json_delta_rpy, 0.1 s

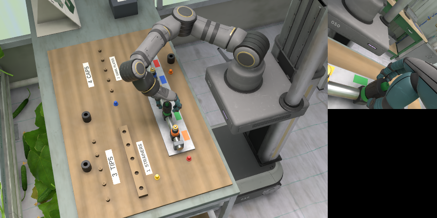R 393 79 91, -1 1 -100, -89 46 1, 36, tips 12 15 104, 20 64 105, 5 63 105. Base. Camera 625 767 1135, -17 -54 -82, -95 30 0

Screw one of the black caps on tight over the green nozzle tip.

{"arm": {"position": {"x": -0.6, "y": 0.2, "z": 0.1}, "rotation": {"roll": -0.1, "pitch": 0.0, "yaw": 0.7}}}
